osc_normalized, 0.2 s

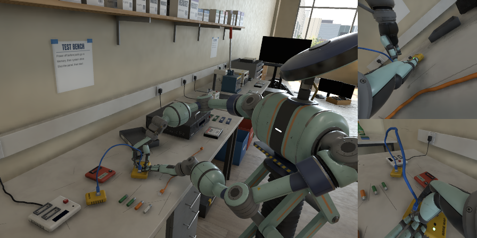R 538 -373 826, -2 42 -91, 97 -22 -12, 12, tips 15 28 125, 15 69 126, 6 43 75, -10 40 66. L 448 -334 737, 28 -18 -94, -70 63 -33, 32, tips 55 -104 74, 25 -146 94, 4 -156 98, -18 -146 96. Camera 734 639 1460, -32 -88 -35, -95 32 7

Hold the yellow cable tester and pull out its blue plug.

[-0.001, 0.005, -0.012, 0.000, 0.000, 0.000, 0.85, 0.001, 0.017, 0.000, -0.001, 0.023, -0.001, 0.000, 0.000, 0.000, 0.000, 0.000, 0.000, 0.004, -0.005, -0.048, 0.000, 0.000, 0.000, 0.61, 0.000, 0.000, 0.000, 0.005, 0.009, 0.005, 0.000, 0.000, 0.000, 0.000, 0.000, 0.000]
